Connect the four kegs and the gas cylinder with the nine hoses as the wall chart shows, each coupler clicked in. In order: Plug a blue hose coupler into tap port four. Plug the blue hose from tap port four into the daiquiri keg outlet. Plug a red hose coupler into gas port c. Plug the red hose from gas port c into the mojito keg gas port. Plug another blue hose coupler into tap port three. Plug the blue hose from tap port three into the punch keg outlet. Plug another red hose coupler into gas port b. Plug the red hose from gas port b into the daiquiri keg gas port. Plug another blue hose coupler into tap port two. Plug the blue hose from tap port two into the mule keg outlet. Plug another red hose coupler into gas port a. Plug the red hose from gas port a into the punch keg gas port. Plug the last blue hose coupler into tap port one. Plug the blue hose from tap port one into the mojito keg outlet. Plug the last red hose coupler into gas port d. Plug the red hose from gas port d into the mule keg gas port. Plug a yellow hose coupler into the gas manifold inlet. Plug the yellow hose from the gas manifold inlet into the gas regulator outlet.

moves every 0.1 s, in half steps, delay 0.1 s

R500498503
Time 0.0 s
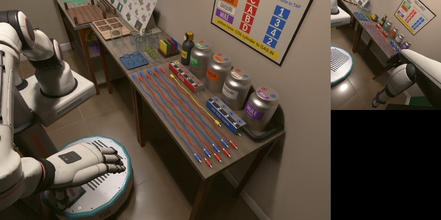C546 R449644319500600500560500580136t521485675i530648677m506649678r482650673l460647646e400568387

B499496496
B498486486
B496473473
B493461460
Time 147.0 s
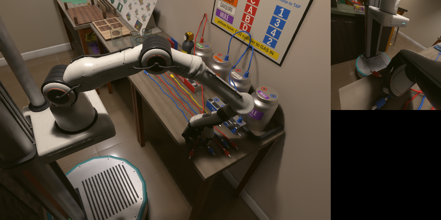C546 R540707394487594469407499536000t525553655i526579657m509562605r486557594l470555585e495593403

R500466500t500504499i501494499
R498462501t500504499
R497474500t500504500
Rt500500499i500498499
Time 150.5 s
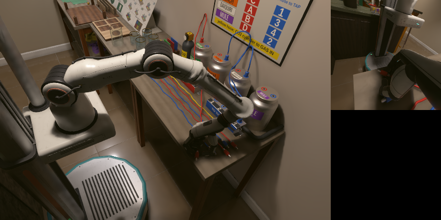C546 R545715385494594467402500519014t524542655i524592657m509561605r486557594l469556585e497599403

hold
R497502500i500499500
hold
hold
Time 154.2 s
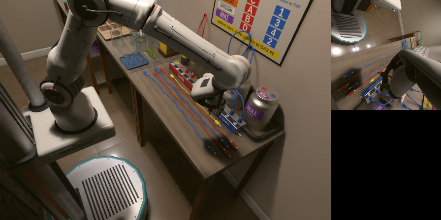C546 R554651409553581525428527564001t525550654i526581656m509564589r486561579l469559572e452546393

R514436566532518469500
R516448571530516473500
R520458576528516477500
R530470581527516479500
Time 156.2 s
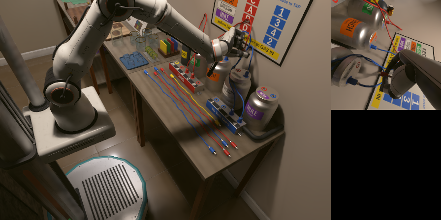C546 R602635483593531519481497598001t525550654i526581656m509564589r486561579l469559572e466556415

Rt501507498i501492496
hold
hold
R499530498503500503500m500500501
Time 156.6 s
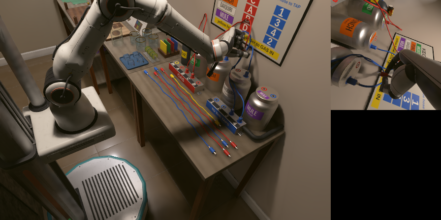C546 R602635483593531519481497598002t525549655i526582657m509564588r485562579l469560572e466556415

R500564497505500506500
R501582494507500505500
R501570494507500502500t501507497i501493496
R497548497504500502500
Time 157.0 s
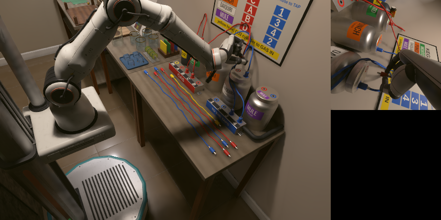C546 R602648483592534520481493598003t525549655i526582657m509564589r485562579l469560572e473562416

R499526498501500502500
R499512498i501492496
R497510500t501506498i501493497
R497510500
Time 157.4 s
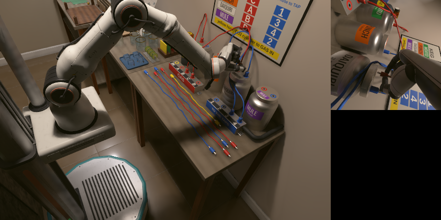C546 R603654483592534520481492598003t525549654i526582656m509564589r485562579l469560572e475564417

R497510500
hold
Rt502508497i502492496
Rt502509496i502490495r500499500
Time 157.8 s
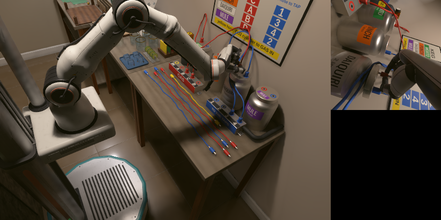C546 R602656483592534520481492598003t525549654i526582657m509564589r485562579l469560572e476565417

Rt502511495i502489494
Rt502514494i502486493
R499504498t502516493i503484491
R497508497
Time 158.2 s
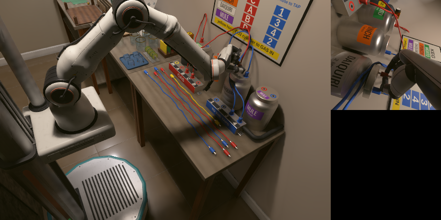C546 R602656483592534520481492598002t524550654i526582656m509564589r485561579l469560572e476565417

R497510497t503516493r500501500
R497514497
R499514496
R498516494
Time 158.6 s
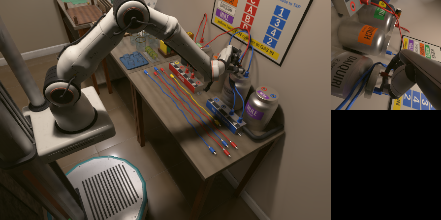C546 R603657483592534521481491598001t524550654i526582656m509564589r486561579l469560572e476566417

R498520494
R498524494
R498526494
R498526494
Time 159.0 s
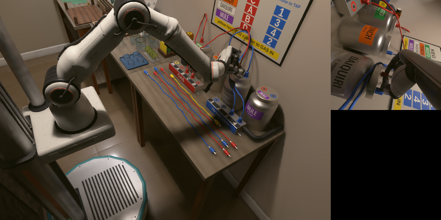C546 R602658483592534521481491598001t524551653i526582656m509564589r486561579l469560572e477567417

R498522494
hold
hold
R500510497t502508497i502491496
R500500500t501500500i500499500
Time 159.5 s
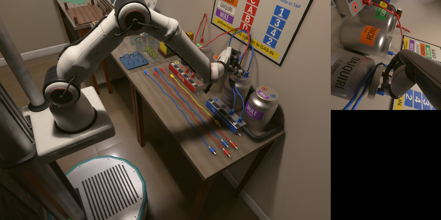C546 R602659483592534521481491598001t523551653i526582656m509564589r486561579l469560572e477567417

R497498500t500499500i500501500
R492496496t500499500i500501500
R479494493t500498500i500502500
R466490486i500502499
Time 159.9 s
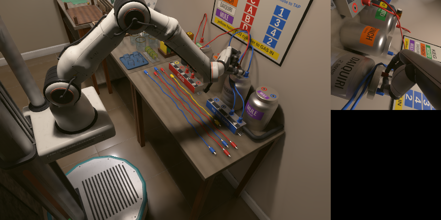C546 R602658482592535520481492598004t523549654i525585657m509564589r486561579l469560572e476565417

R447488460t500494500i499507499m500498506r500497504l501498504
R438486432t501495501i499506500m500497510r500498504l500498504
R432486416m500497511r500497509l501497508
R436486418t501498501m500500509r500500506l500499505
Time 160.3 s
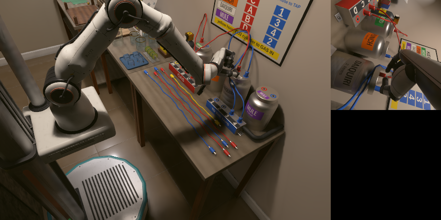C546 R590656472592534520481492598011t524544654i525591656m509562597r486559583l469557576e468557411

R434488417m500501506r500499504l501499503
R434488417m500500503r500500503l501500502
R432488416m500500502r500500503l501500502
R435488419m500500502r500500503l500500502
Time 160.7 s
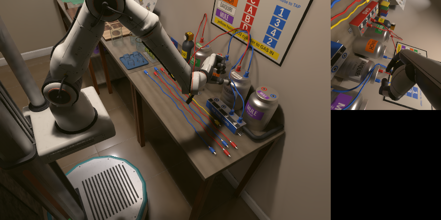C546 R575654455592534521481491598013t524542655i524591656m509562604r486558590l469556581e459549403

R434488417r500500503l500500503
R434488417r500499502
R435488416r500499502
R440488425
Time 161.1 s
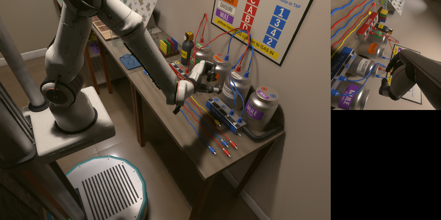C546 R561651437592534521481491598013t524542655i524591656m509562605r486558593l469556584e448544396

R462492453l501499501
hold
R502500499
hold
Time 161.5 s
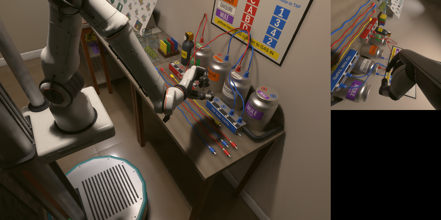C546 R554650429592534521481491598013t524542655i524591656m509562605r486557594l470555585e445542394

hold
hold
R499500498
hold
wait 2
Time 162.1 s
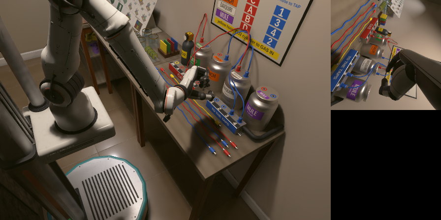C546 R554650429592534520481492598013t524542655i524591656m509562605r486557594l470555585e445542394

R499468498495494494500
R496436495490486488500
R487416480483480485500
R477412465476476486500
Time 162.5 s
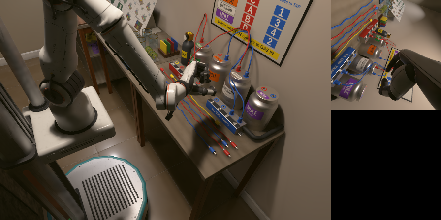C546 R553639427592529526473501596013t524542655i524591656m509562605r486557594l470555585e437539394

R469422448471478490500
R466442438471480495500
R470470434468482502500
R475496430466482509500
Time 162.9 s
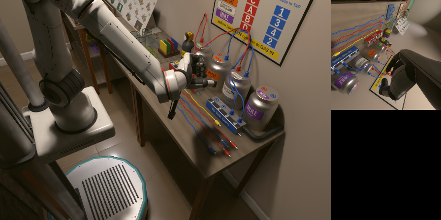C546 R546627415589532534458523588013t524542655i524591656m509562605r486557594l470555585e424537395

R488528443467480516500
R501554456468476523500
R512568470467472526500
R515572477464468526500
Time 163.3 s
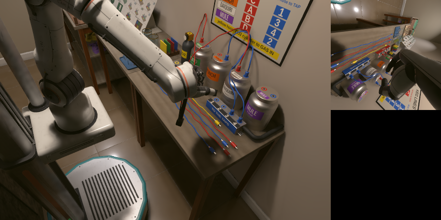C546 R544637405576553539439535571013t524542655i524591656m509562605r486557594l470555585e433539392

R516572485463466524500
R518574488460464524500
R519572492459466523500
R519572495455466521500
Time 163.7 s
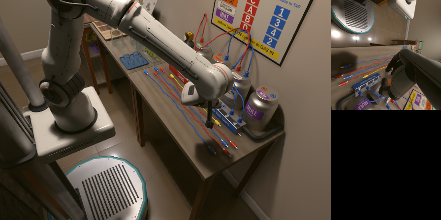C546 R547654402554575538418538542013t524542655i524591656m509562605r486557594l470555585e451545390

R519576498452464520500
R519576498452464520500
R517580499451466519500
R517582499450466517500
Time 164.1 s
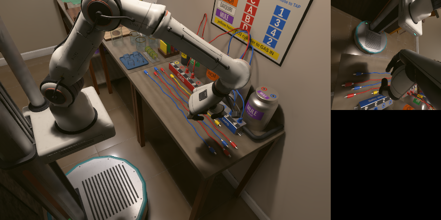C546 R551671400533592522406533504013t524542655i524591656m509562605r486557594l470555585e468555396

R516586500448464516500
R517590502447464514500
R515596503446464513500
R514604504445464511500
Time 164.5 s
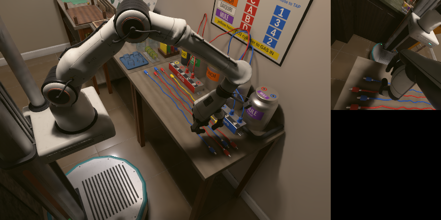C546 R554691398519598492406516469013t524542655i524591656m509562605r486557594l470555585e483572408

R511596507453468509500
R506578508465474505500
R501546504480486501500
R498516501492494499500
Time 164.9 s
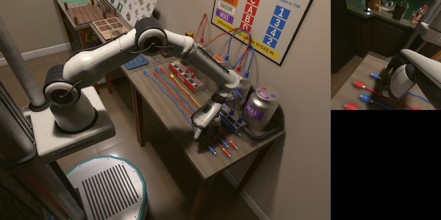C546 R556707398517594471413500450013t524542655i524591656m509562605r486557594l470555585e490587419

hold
hold
hold
hold
R509510485502506499500
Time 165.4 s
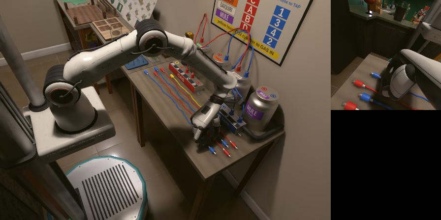C546 R556707398518594470414500449013t524542655i524591656m509562605r486557594l470555585e490587419

R517522473502510499500
R517528471
R510526477
R504524486
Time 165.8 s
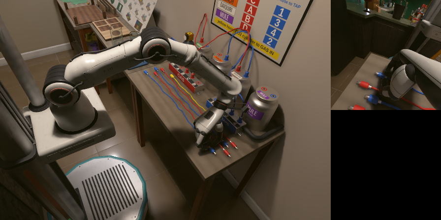C546 R559713393516594470412500453013t524542655i524591656m509562605r486557594l470555585e494594416

R502518493
R500510497
hold
hold
R499504496t500504500i500496500
